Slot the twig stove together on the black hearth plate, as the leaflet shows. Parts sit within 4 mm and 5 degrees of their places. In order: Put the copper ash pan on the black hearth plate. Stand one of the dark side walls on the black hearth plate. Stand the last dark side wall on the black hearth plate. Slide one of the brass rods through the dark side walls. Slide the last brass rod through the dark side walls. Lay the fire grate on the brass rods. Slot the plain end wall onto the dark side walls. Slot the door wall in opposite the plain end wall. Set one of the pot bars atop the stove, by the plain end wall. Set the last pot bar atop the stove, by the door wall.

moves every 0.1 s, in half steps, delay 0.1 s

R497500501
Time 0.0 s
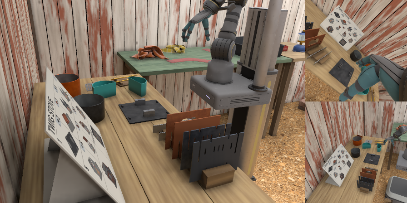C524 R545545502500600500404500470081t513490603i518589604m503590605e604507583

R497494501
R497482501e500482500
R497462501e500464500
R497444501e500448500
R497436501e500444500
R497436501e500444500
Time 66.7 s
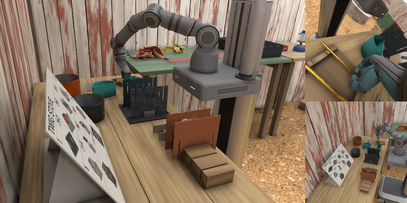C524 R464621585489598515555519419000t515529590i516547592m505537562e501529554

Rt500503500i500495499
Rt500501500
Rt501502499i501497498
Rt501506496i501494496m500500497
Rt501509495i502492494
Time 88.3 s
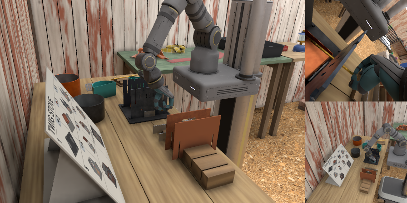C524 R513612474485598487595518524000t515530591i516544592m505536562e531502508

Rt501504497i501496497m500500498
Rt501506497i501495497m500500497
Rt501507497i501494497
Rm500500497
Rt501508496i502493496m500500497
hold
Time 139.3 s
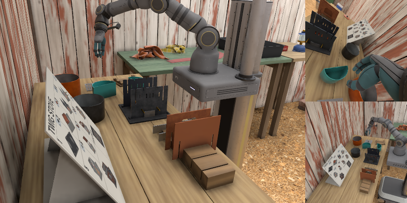C524 R437576554503600496475497403029t513519604i518560605m504560605e509512549

R441570586498566508500
R446600577498560508500
R460622557499546506500
R474632536500528504500
R487620518501514503500
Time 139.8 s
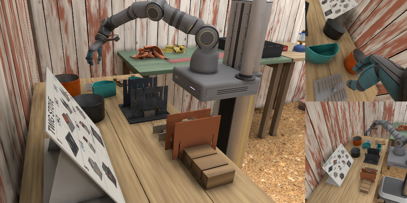C524 R426596571497600494436493423029t513519604i518560605m504560605e504524557

R495596504
R499562502
R500532500
hold
hold
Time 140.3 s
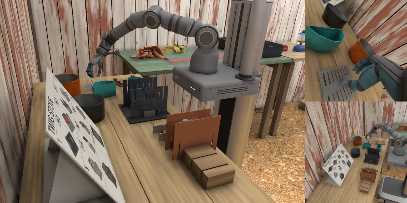C524 R425609571496600494435493425029t513519604i518560605m504560605e502531559

hold
R501500498
hold
R500504500
R497522501
R497540501501498498500
R497548501
R498548499
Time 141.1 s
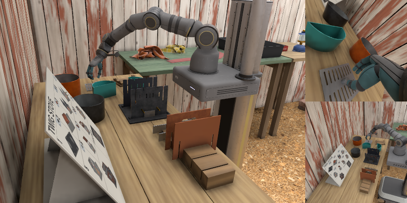C524 R425612571496600494435493424029t513519604i518560605m504560605e502533559

R500538500
R500528500
hold
hold
R500502500
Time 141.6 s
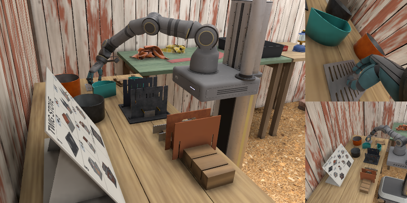C524 R425619571496600495435494424029t513519604i518560605m504560605e501539561

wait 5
R499500497
hold
hold
hold
hold
Rt500504500i500496500m500496500
hold
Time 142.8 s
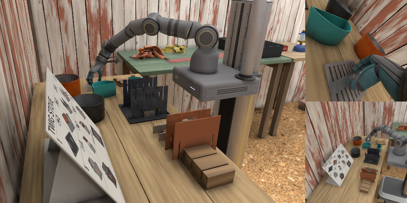C524 R425620571496600495435494424029t513519604i518560605m504560605e501539560

Ri500496500m500496500
Rt500503500i500496500m500496500
Rt500503500i500496500m500496500
Ri500496500m500496500
Rt500503500i500496500m500496500
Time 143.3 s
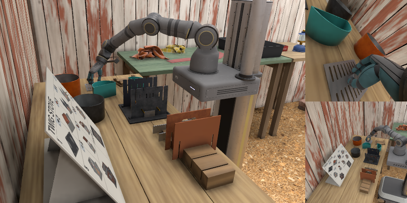C524 R425620571496600495435494424017t513524604i518553605m504554605e501539561

Rt500498500i500496500m500496500
Ri500495500m500496500
Ri500495500m500496500
Ri500495500m500496500
Ri500495500m500495500
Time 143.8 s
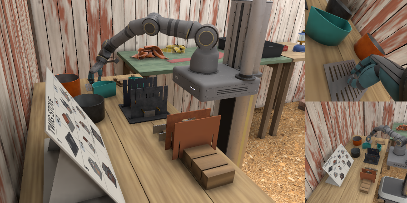C524 R425620571496600495435494424012t513522604i518547605m504548605e501539560

Ri500495500m500495500
Rt500501500i500498499m500499500
Rt500506499i500497498m500500499
Rt501510498i499495497m500500498
Rt501512497i499494497m500498498
